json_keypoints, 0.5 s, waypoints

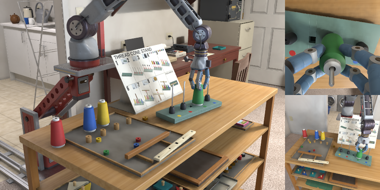R 801 195 118, -1 0 -100, 0 100 0, 20, tips 19 -18 146, 18 18 146, -18 17 146, -18 -17 145. Base. Camera 1521 -1093 564, -61 73 -32, 77 64 0
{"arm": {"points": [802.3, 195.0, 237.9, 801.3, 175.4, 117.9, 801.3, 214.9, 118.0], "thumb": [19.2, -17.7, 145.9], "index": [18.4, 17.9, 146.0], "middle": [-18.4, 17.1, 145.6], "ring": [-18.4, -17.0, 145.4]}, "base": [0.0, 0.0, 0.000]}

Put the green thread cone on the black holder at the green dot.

{"arm": {"points": [802.2, 195.0, 238.4, 801.3, 172.6, 118.4, 801.2, 217.7, 118.5], "thumb": [19.1, -20.7, 146.3], "index": [18.4, 21.1, 146.5], "middle": [-18.4, 20.3, 146.1], "ring": [-18.4, -19.7, 146.1]}, "base": [-0.2, 0.0, 0.000]}
